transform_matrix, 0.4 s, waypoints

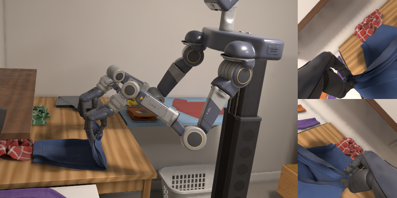R 607 -118 984, 10 2 -100, 98 16 10, 0, tips 17 38 124, 23 53 127, 4 53 126, -13 47 122, -28 49 110. L 601 103 983, 10 -1 -100, -99 12 -10, 0, tips 16 -33 123, 21 -47 125, 7 -46 124, -12 -47 122, -27 -49 110. Base. Camera 761 1333 1493, -28 -92 -27, -96 27 9
right matrix: -0.157 0.983 0.098 0.607 0.988 0.156 0.017 -0.118 0.002 0.099 -0.995 0.984; gripper: 0.000; thumb: 0.017 0.038 0.124; index: 0.023 0.053 0.127; middle: 0.004 0.053 0.126; ring: -0.013 0.047 0.122; little: -0.028 0.049 0.110
left matrix: -0.125 -0.988 0.095 0.601 -0.992 0.124 -0.008 0.103 -0.004 -0.095 -0.995 0.983; gripper: 0.000; thumb: 0.016 -0.033 0.123; index: 0.021 -0.047 0.125; middle: 0.007 -0.046 0.124; ring: -0.012 -0.047 0.122; little: -0.027 -0.049 0.110
base: 0.000 0.000 0.000

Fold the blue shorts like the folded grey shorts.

right matrix: -0.157 0.982 0.104 0.652 0.988 0.155 0.019 -0.117 0.002 0.106 -0.994 0.977; thumb: 0.019 0.072 0.107; index: 0.019 0.031 0.116; middle: 0.005 0.043 0.121
left matrix: -0.125 -0.986 0.112 0.647 -0.992 0.125 -0.011 0.104 -0.003 -0.113 -0.994 0.977; thumb: 0.019 -0.063 0.110; index: 0.019 -0.030 0.116; middle: 0.005 -0.038 0.120; little: -0.028 -0.050 0.109
